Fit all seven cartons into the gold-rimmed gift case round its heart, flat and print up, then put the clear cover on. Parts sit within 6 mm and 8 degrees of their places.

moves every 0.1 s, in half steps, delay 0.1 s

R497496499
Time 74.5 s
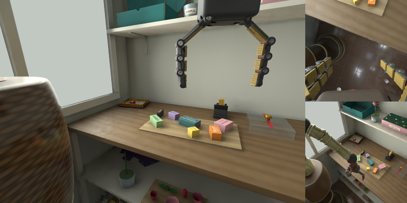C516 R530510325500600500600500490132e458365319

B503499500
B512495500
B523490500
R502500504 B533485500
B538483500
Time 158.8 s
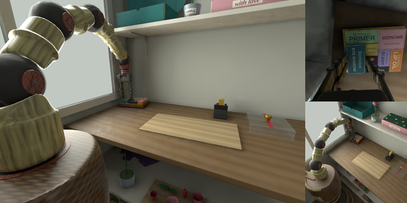C516 R446564522500600499596500471055e431451427

R500502496
hold
R501496497
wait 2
R501496497500500500507
hold
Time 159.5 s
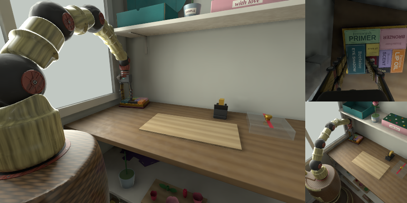C516 R446565522500600499596500471055e431451427

hold
hold
hold
hold
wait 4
R501478497
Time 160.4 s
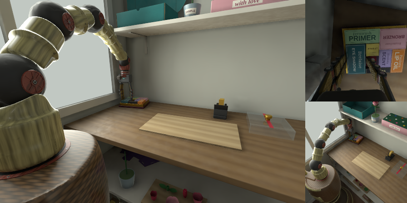C516 R447565522500600499596500471062e431451427

R504458494500500500494
R523438474
R543440445
R563456422
R574480411498498501500
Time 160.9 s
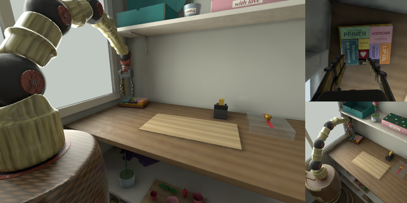C516 R453554513500600500596500471058e433440419

R577496410498494501500
R577498410498492501500
R575496409500492500500
R576496408499492498500
R576496408499490498500
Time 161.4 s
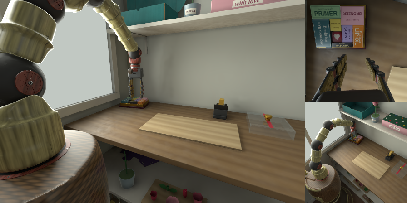C516 R472553490499600500597501476056e441430405

R577496410497490499500
R576496412497492499500
R579496413499492498500
R581496417499492498500
R583496418499490498500
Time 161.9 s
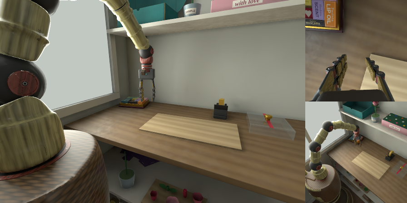C516 R492553469499600500599501484056e449424393

R584498420497490499500
R587496421499492498500
R588498424500492500500
R591496425499492498500
R593498429499492498500
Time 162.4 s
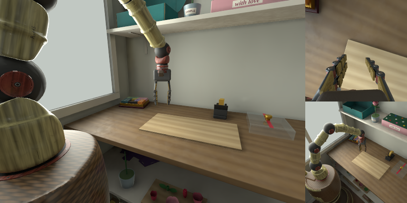C516 R514553449499600500600501492056e459423384

R594498431499492498500
R594498432499490498500
R595498434499490498500
R597498438499492498500
R598498440499492498500
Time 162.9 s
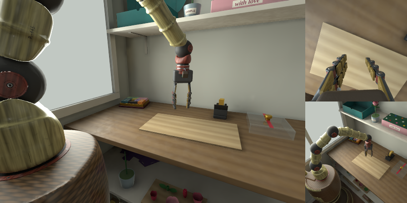C516 R538554432499600500600501500056e470426378

R601498443499492498500
R602498444499490498500
R604498448499490498500
R605498452499492498500
R607496455499492498500
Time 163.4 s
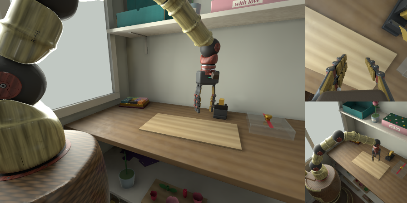C516 R565554419499600500600501508056e485434374

R605498456499492498500
R608498462501492497500
R609498463501492497500
R610498467501490497500
R608496472499490498500
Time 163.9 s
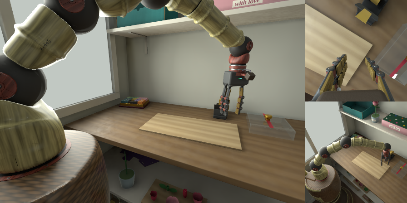C516 R593554409498600500599501515056e502450371

R599498476499492498500
R587498482501494497500
R560498488
R536494492501498497500
R514494496
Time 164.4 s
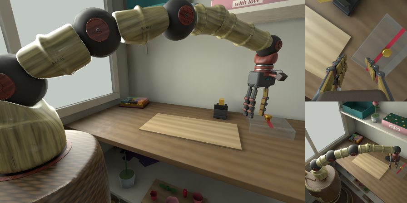C516 R612555405498600500598502520056e514470370

hold
hold
hold
hold
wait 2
R492496497
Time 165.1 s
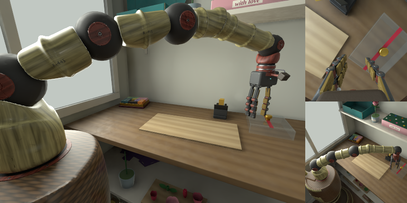C516 R613555405499600500598501520056e515471370

R490496498
hold
hold
hold
B500499500
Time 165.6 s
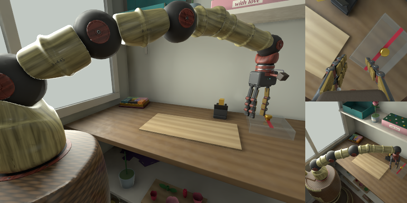C516 R612555406499600500598501520056e514470370

B498495503
B494488507
B490479512
B486471516
B484464520
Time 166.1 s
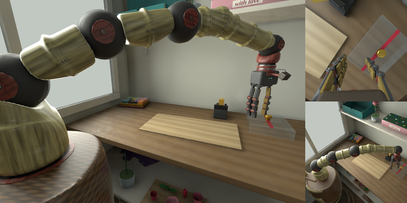C516 R617555407499600500597501523056e520470369

B482460523
B481459524
B481459523
B482462521
B485466518
